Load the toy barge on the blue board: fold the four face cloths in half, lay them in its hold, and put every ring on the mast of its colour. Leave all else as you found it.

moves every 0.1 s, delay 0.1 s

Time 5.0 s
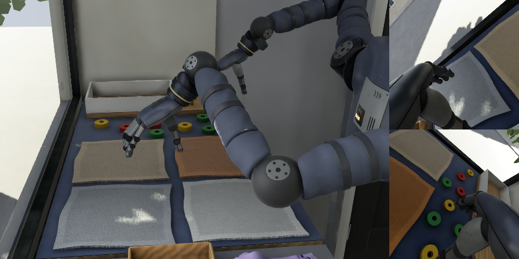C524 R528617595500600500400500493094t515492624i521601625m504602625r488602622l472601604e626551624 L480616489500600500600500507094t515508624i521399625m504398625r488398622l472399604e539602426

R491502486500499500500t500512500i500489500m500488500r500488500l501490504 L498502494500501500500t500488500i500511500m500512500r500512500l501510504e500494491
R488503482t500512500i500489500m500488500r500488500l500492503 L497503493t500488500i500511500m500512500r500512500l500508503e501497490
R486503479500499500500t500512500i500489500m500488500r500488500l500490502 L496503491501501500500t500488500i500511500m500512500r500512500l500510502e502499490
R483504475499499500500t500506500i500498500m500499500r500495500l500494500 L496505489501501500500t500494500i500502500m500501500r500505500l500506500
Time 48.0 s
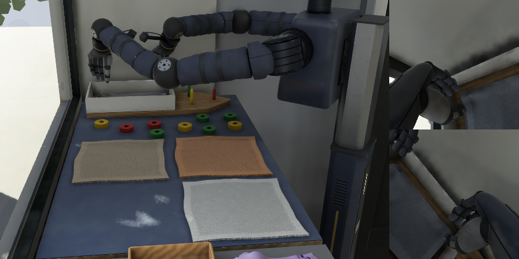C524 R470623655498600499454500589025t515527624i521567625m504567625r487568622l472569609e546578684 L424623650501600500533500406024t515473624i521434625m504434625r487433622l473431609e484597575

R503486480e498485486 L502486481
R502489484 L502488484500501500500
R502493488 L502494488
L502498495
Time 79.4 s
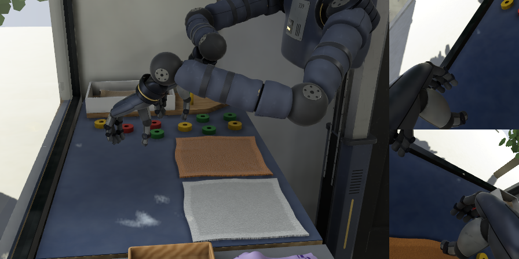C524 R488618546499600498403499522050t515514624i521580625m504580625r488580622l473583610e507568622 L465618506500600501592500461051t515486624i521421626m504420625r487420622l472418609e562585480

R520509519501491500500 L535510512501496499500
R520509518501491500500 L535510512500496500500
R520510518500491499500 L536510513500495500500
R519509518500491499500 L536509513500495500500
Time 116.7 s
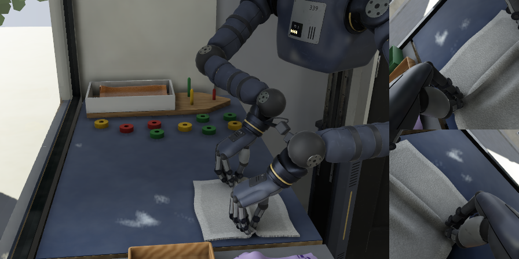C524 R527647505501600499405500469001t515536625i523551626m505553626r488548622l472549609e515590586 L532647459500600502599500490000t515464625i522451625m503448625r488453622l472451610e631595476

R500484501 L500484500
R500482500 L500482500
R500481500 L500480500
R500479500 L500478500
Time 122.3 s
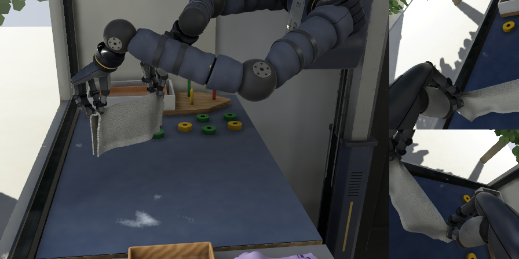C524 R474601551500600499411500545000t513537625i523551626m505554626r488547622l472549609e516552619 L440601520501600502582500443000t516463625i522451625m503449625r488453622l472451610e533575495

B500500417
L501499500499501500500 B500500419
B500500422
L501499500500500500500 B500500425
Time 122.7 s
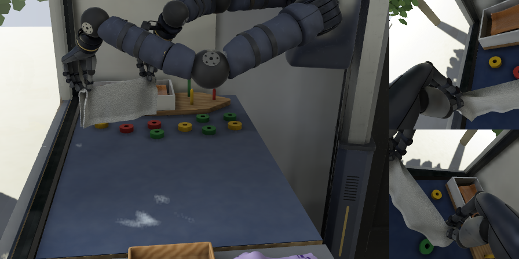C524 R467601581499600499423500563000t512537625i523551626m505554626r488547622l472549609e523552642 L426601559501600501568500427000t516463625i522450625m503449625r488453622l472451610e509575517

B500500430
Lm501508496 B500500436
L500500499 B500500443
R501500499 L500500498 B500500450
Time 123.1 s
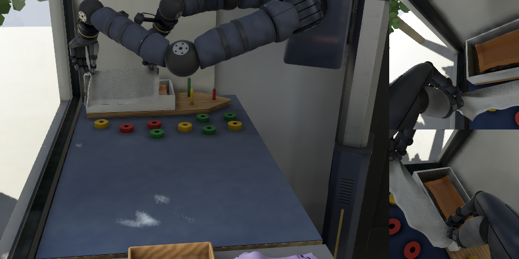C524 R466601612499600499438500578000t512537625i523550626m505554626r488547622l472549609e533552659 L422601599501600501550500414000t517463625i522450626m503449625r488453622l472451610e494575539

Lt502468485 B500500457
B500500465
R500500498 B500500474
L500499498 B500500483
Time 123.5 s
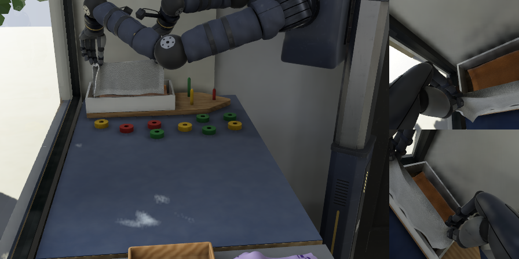C524 R469601634499600499451500587000t512537625i523550626m505554626r488547622l472549609e542552668 L424601628502600500537500407000t517463625i522450626m503450625r488453622l472451610e487575555

L499499497i497519491 B500500491
R501499498 L499500497
hold
hold
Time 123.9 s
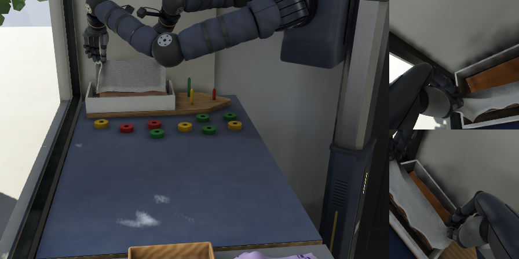C524 R471601638499600499454500589000t511537625i523550626m505554626r488547622l472549609e544552670 L425601633502600500533500406000t517462625i521450626m503450625r488453622l472451610e485575559

hold
hold
hold
L500500500
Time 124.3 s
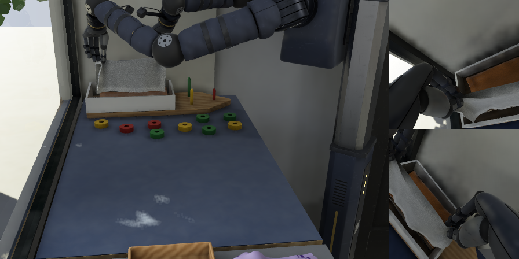C524 R471601638499600499454500589000t511537625i523550626m505554626r488547622l472549609e544552670 L425601633502600501533500406000t517462625i521450626m503450625r488453622l472451610e485575559

hold
hold
hold
hold
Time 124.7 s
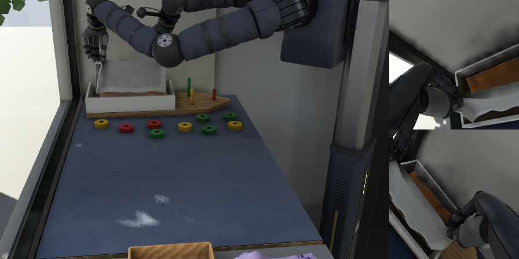C524 R470601638499600499454500589000t511537625i523550626m505554626r488547622l472549609e544552670 L425601633502600501533500406000t517462625i521450626m503450625r488453622l472451610e486575559

hold
hold
hold
hold
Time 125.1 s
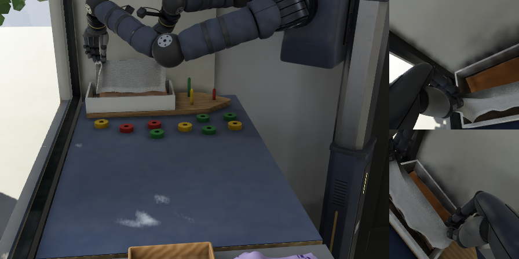C524 R470601638499600499454500589000t511537625i523550626m505554626r488547622l472549609e544552670 L425601633502600501533500406000t517462625i521450626m503450625r488453622l472451610e486575559

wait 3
R501502500 L500502499
R501504499500499500500 L501504499
R501507499 L501507498
R501509499500498500500 L500509498500499500500
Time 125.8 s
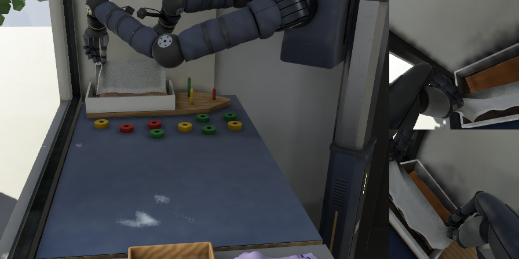C524 R471602638499600499454500589000t511537625i523550626m505554626r488547622l472549609e544552670 L425602633502600500533500406000t517462625i521450626m503450625r488453622l472451610e486576558

R501511499500498500500 L500511499
R501512500500498500500 L501511499
R501512501 L501511500
R501511503500499501500 L500511502500499500500
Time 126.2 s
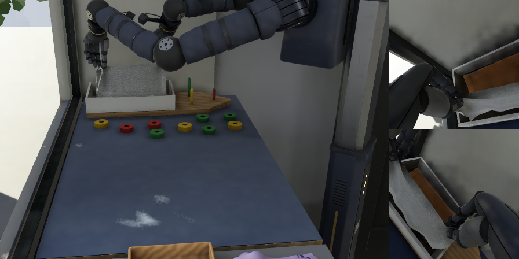C524 R471606637499600499451500587000t512537625i523550626m505554626r488547622l472549609e544555670 L425606632502600501534500406000t517462625i521450626m503450625r488453622l472451610e487578557

R500510508500500501500 L499510508
R499509514500501500500 L498508513
R499509516500502500500 L498508516
R499509515500503500500 L498508515
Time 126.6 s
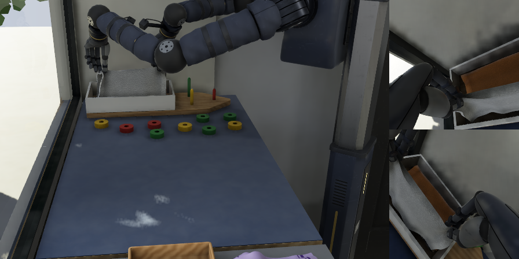C524 R470610640498600499451500587000t512537625i523550626m505554626r488547622l472549609e545557672 L425611635502600501535500406000t517462625i521450626m503450625r488453622l472451610e487579560

R499509513 L498509513
R499510512500502500500 L498510511
R499510511500502500500 L498510511
R499511512500502500500 L498510511
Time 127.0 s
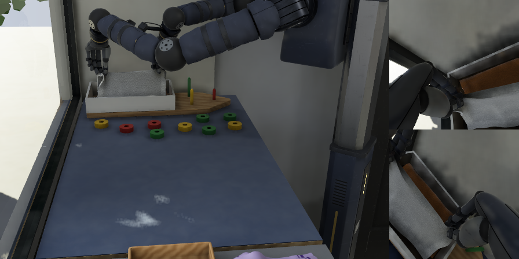C524 R470614646498600499454500589000t511537625i523550626m505554626r488547622l472549609e545559675 L424615641502600501535500406000t517462625i521450626m503450625r488453622l472451610e487580565

R499511513500502500500 L499510512
R499511513500503500500 L498510512
R499510512 L498510511
R499510511500502500500 L498510511
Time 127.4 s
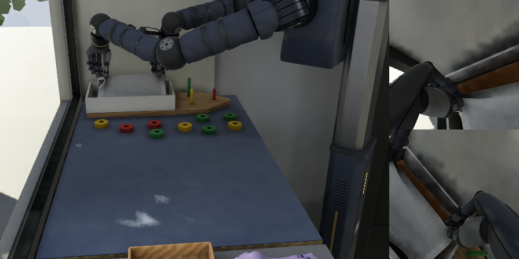C524 R469619651498600499457500590000t511537625i523550626m505554626r488547622l472549609e546562676 L424619646502600501535500406000t517462625i521450626m503450625r488453622l472451610e488580570

R499510512 L498510511
R499511512500501500500 L498510511
R499511513500501500500e503510504 L499510511
R500510512500502500500 L499509512
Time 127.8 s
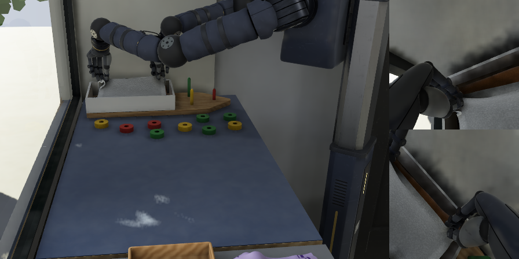C524 R469623655498600499459500591000t511537625i523550626m505554626r488547622l472549609e547564678 L423624650502600501535500406000t517462625i521450626m503450625r488453622l472451610e488580576

R500510512 L499509511
R499509511 L498508509
R500508509500501500500 L498507508
R500506507 L499506507
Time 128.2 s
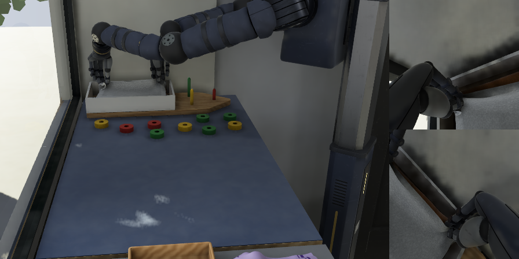C524 R468627660498600499461500592000t511537624i523550626m505554626r488547622l472549609e548567679 L423627655502600501535500406000t517462625i521450626m503450625r488453622l472451610e489579582

R500504506 L499504505
R500503505 L499503503
hold
L500500501
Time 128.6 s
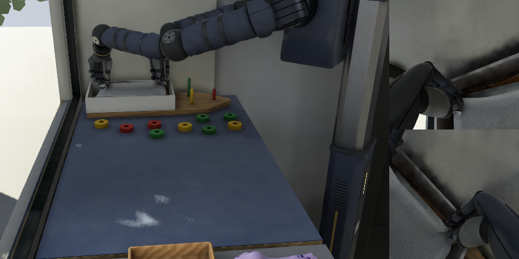C524 R468629662498600499461500592000t511537624i523550626m505554626r488547622l472549609e549568680 L422630657502600501535500406000t517462625i521450626m503450625r488453622l472451610e490578585

hold
hold
R501501501500501500500 L500501501
R501503502 L500502502
R500504503500502500500 L499503502
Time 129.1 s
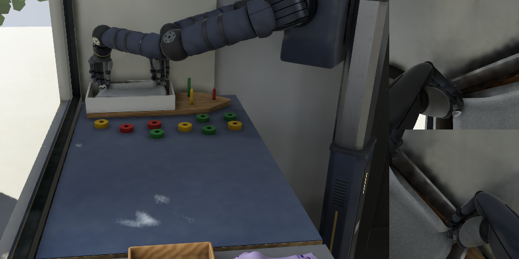C524 R468630663498600499462500592000t511537624i523550626m505554626r488547622l472549609e549569680 L422630658502600501535500406000t517462625i521450626m503450625r488453622l472451610e490578586

R500503503 L499503501
R501502501
hold
L500500500
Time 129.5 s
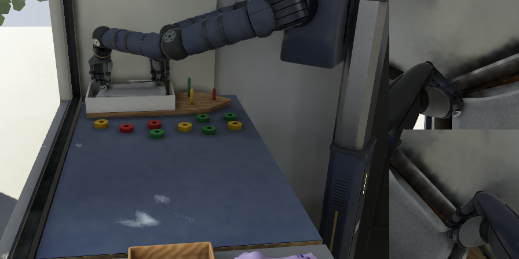C524 R468631663498600499463500593000t511537624i523550626m505554626r488547622l472549609e549569679 L422631658502600501535500406000t517462625i521450626m503450625r488453622l472451610e490578587

hold
Rt507532486
R500499501t506523491i497490496m499494497r499504500l499504501 L500499500t501477490i498511495m501502497r499495500l499496500
R500498501t505506497i498503499m499503498r499513501l499511501 L500498500t499495497i499497499m501493499r500491500l499490500
R501497500t504493500i498511500m499509499r500515500l500517501 L499497499t499507499i500488499m501487500r499480502l500484500
R501497500t504491500i499513500m500509499 L499496499t499510500m501488500r500486501l501489500
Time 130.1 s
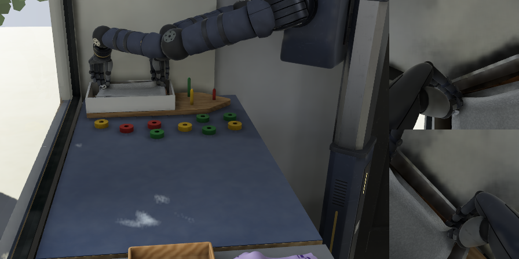C524 R468631663498600499463500593002t511538624i522553626m504556626r487553622l472553610e549569679 L422631658502600501535500406000t516462624i520447626m503446625r487449622l471446610e490578587

R501497501t503490501i499511499m500507500r500506499l501507499 L500497500t499511501i501489500r500493499l501494500
R500497500t501496500i500505499m500502500 L501498500t500504501i500495501m500498501l501497500
R500498500t500499500i500500499 L501498500i500499500
Rt499501500i500498500 Li500501500m500501500
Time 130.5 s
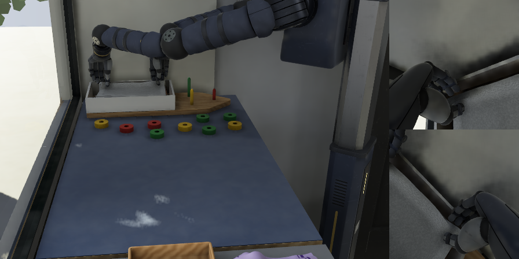C524 R468630664498600499463500593022t516528624i521566625m504565625r487564621l472566609e549569680 L422630658502600501535500406022t515472624i521435625m504435625r487436622l472435610e490577587

hold
hold
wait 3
L500500501
hold
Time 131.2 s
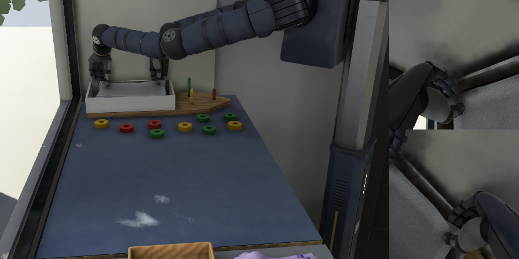C524 R468629664498600499463500593020t515529624i521564625m504565625r487565621l472566609e549569680 L422629658502600501535500406020t515471625i521435625m504436625r487436621l473434610e490577587

hold
hold
R500496500 L501495500
R500491499 L501491499
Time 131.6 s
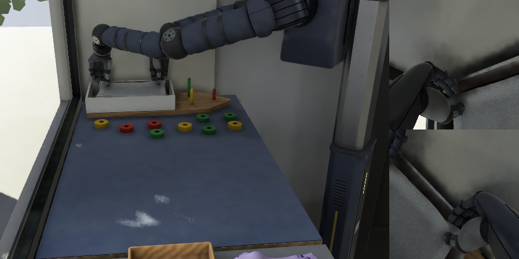C524 R468629664498600499463500593020t515529624i521564625m504565625r487565621l472566609e549569680 L422629659502600501535500406020t515471625i521435625m504436625r487436621l473434610e490577587

R501485498500499500500 L501486498
R501482497 L501482497
R501481496500499500500 L501480496500501500500
R501482494500498500500 L501482494
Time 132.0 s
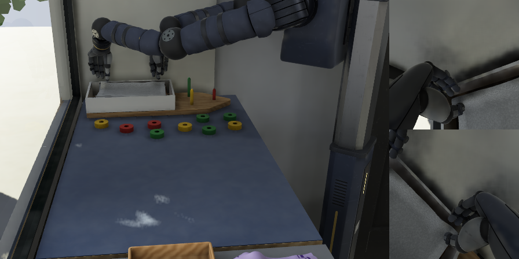C524 R468623663498600499463500593020t515529624i521564625m504565625r487565621l472566609e548566681 L422623658502600501535500406020t515471625i521435625m504436625r487436621l473434610e489577585

R502483492 L501483492500501500500
R502485490 L501484489
R502485486500499500500 L501485486500501500500
R503485484 L502486484
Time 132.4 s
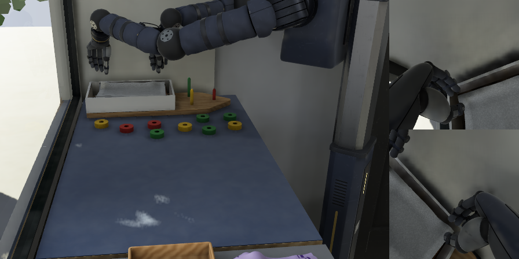C524 R469616659498600499461500592020t515529624i521564625m504565625r487565621l472566609e548563681 L422616654501600500534500406020t515471625i521435625m504436625r487436621l473434610e487576580

R504486482500499499500e496490492 L502487482500501500500
R504489481500499499500 L502488481500502500500
R503491484500499500500 L502491484
R502494488500499500500 L502494489
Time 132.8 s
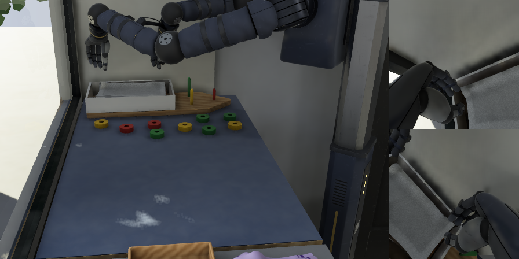C524 R470611652498600499459500591020t515529624i521564625m504565625r487565621l472566609e546560678 L423611647501600500532500405020t515471625i521435625m504436625r487436621l473434610e486577573

L501497495
hold
R501500501
hold
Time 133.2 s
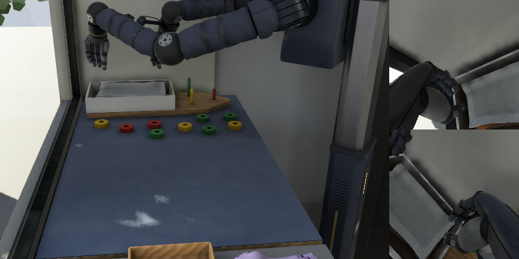C524 R470610649498600499459500591020t515529624i521564625m504565625r487565621l472566609e546559676 L423610644501600500532500405020t515471625i521435625m504436625r487436621l473434610e486577570

hold
Le499496497
R500496500e500495500 L501495500e499492498
R500488500e500487500 L500488499e500487499
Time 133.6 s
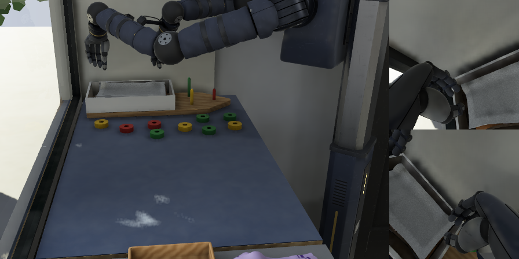C524 R471609649498600499459500591020t515529624i521564625m504565625r487565621l472566609e546559676 L423609644501600500532500405020t515471625i521435625m504436625r487436621l473434610e486576569

R500480500e500480500 L500480500e500481500
R501474500e500477500 L501474500e499477500
R501472500e500475500 L501471500e499475500
R500473500e500475500 L500473500e499476500
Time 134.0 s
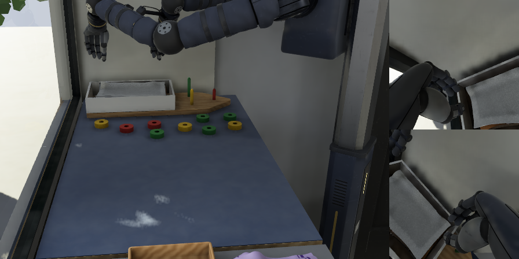C524 R470600649498600499459500591020t515529624i521564625m504565625r487565621l472566609e546552676 L423600644501600500531500405020t515471625i521435625m504436625r487436621l473434610e486569569

R500479500e500479500 L500479500e500479500
R500481500e500480500 L500481500e500480500
R500482500e500481500 L500482500e500480500
R500485500e500483500 L500486500e501482500
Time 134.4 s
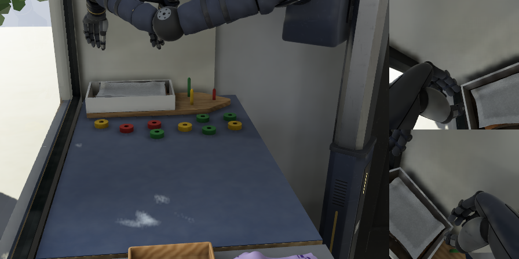C524 R470591649498600499459500591020t515529624i521564625m504565625r487565621l472566609e546542676 L423591644501600500532500405020t515471625i521435625m504436625r487436621l473434610e486559569

hold
L501499500
hold
hold
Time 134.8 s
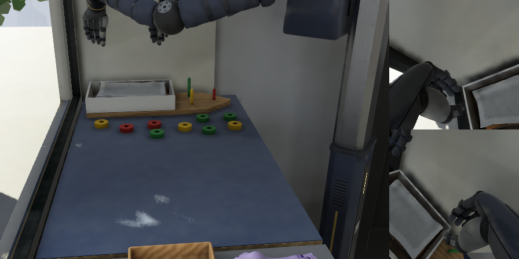C524 R471589649498600499459500591020t515529624i521564625m504565625r487565621l472566609e546538676 L423589644501600500532500405020t515471625i521435625m504436625r487436621l473434610e486555569

hold
hold
Lt500505501i500493502m500497501r500501499
Lt499518502i501479503m500485503r501513491l501504499
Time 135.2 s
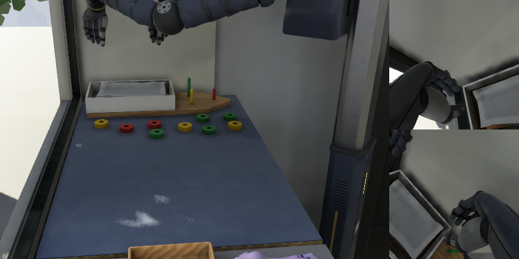C524 R470588649498600499459500591020t515529624i521564625m504565625r487565621l472566609e546538676 L423588644501600500532500405021t515471625i521435626m504436625r487436621l473434610e486555569

Lt500531501i502471501m501476503r502522474l505521485
Lt500533497i502472497m502466499r503522456l507529466
Lt501523496i501480496m502473497r502509459l504519456
Lt500511497i501489497m501484497r501502478l501504469
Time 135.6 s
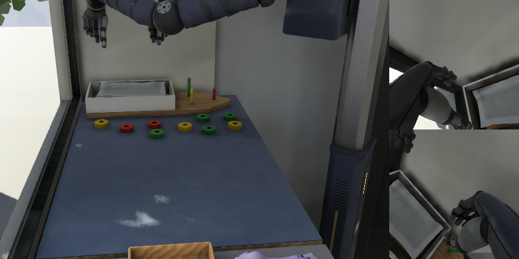C524 R470588649498600499459500591020t515529624i521564625m504565625r487565621l472566609e546538676 L423588644501600500532500405088t515506625i523402626m506404627r490461582l479461583e486555569

Lr500499491
Lr500499496
L500500499t500494501i500508501m500505500l500500498
R499498500500499500500 L500501496500498500500t500488501i500516501m500512500
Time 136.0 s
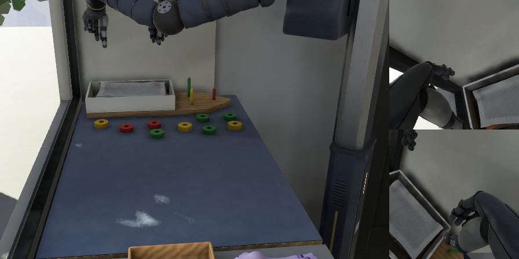C524 R470588649498600499459500591020t515529624i521564625m504565625r487565621l472566609e546538676 L423588644501600500532500405096t515512623i524395624m506394625r490460567l479461561e486555569

R498496500500497500500 L501503492500496500500t500487501i500514501m500512500
R496494499500495500500 L502506487500493500500t500488500i500505500m500512500
R495492498500494500500 L503508483500491500500t500495500i500504500m500505500
R494489498500493500500 L502510478500489500500t500496500m500505500
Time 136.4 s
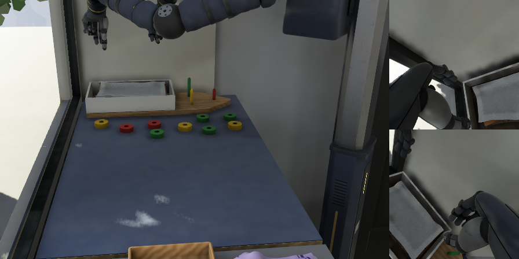C524 R469587649499600499454500589020t515529624i521564625m504565625r487565621l472566609e546537677 L423590640501600500539500408071t515496624i524410626m506410625r490460566l479461560e486557565

R492488498501491500500 L502513476500487500500t500494500i500503500m500502500
R491488499501491500500 L503516476500486500500t500499500i499500500m500501500
R491487498500491500500 L503517477500485500500i500499500m500501500
R492487499500491500500 L503518478499485500500t500502500i500499500
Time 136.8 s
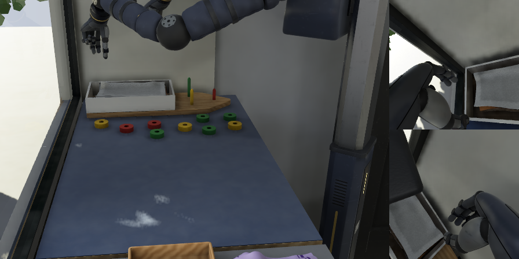C524 R466582648499600500443500582020t515529624i521564625m504565625r487565621l472566609e545534677 L424596630501600501556500417065t515493624i523413625m506412625r490460566l479461560e489562554

R492487499500490500500 L502519478499486500500
R492487499500490500500 L502520479500486500500
R492487498500491500500 L502521480500486500500i500501500
R492488498500491500500 L503522481499486500500
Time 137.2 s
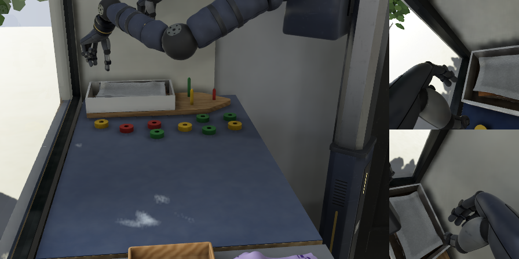C524 R462576648499600500432500574020t515529624i521564625m504565625r487565621l472566609e545531677 L425604621501600501572500431066t515494624i523412625m506413625r490460566l479461560e493566545

R491488498500491500500 L502522482499486500500
R491487499500491500500 L502523483500486501500
R492487498500490500500 L502524485500486501500
R492487498500490500500e500490501 L502526485500485500500
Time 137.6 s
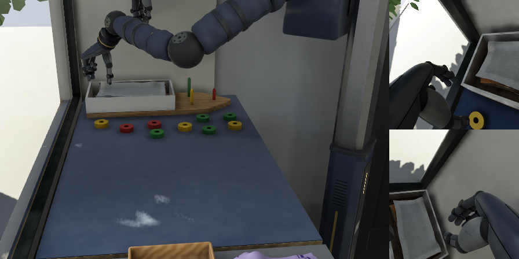C524 R458571647500600500423500564020t515529624i521564625m504565625r487565621l472566609e545528677 L425614613500600500585500447066t515494624i523413625m506413625r490460566l479461560e497570539

R492487499500491500500e500486500 L502527486500485500500e505505499
R492487499500491500500e500484499 L502529487499486500500e508511500
R492489498500491500500e500489498 L501529488499487500500
R493489498500492501500 L501527491500488500500
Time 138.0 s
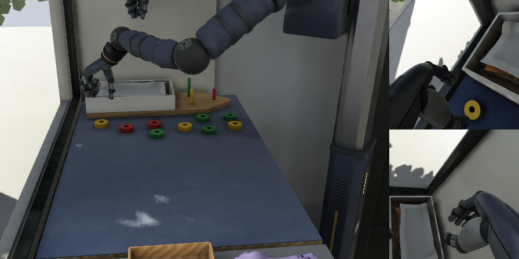C524 R455566646500600500416500554020t515529624i521564625m504565625r487565621l472566609e545523676 L426624608500600500593500464066t515494624i523413625m506413625r490460566l479461560e501574538

R494491499500494501500 L500522493500490500500
R496494500500496500500 L501518495500493500500
R497495500500497500500 L501511497500495501500
L501506498
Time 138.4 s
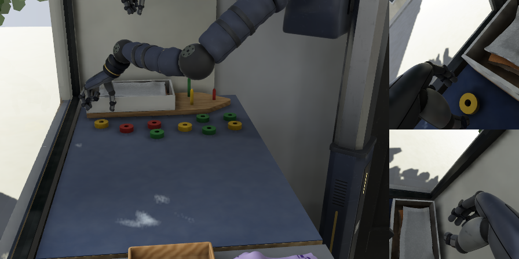C524 R452562646500600500411500545020t515529624i521564625m504565625r487565621l472566609e545521675 L426635604500600500598500479066t515494624i523413625m506413625r490460566l479461560e504578540

hold
hold
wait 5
L500504500
L500509501
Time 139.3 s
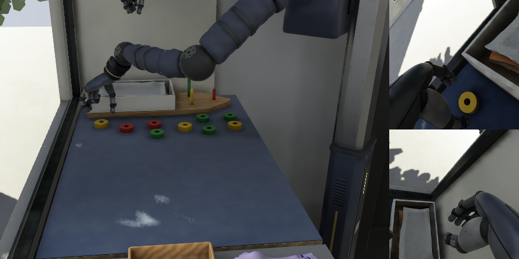C524 R452562646500600500410500544020t515529624i521564625m504565625r487565621l472566609e545521675 L426636604500600500598500481066t515494624i523413625m506413625r490460566l479461560e505579540

L501514501
L500516500
L500517500
L501516500
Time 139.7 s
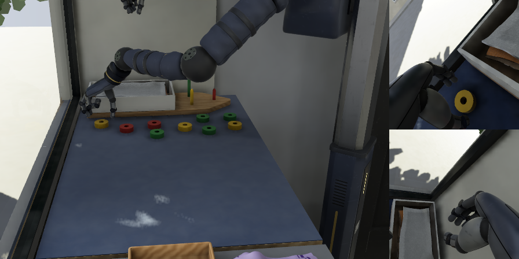C524 R452562646500600500410500544020t515529624i521564625m504565625r487565621l472566609e545521675 L426641604500600500598500480066t515494624i523413625m506413625r490460566l479461560e506581542

L501514500
L500511500
L500507500
hold
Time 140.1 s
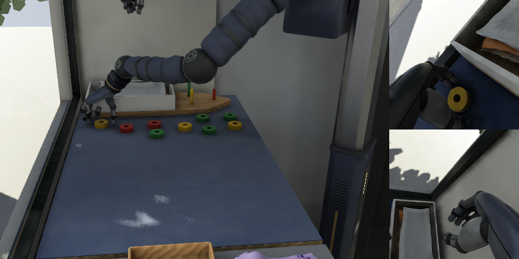C524 R452562646500600500410500544020t515529624i521564625m504565625r487565621l472566609e545521675 L426647604500600500598500480066t515494624i523413625m506413625r490460566l479461560e507582544

hold
hold
Lt500492500i500508500m500508500
Lt500488500i500512500m500512500
Lt500488500i500511500m500511500
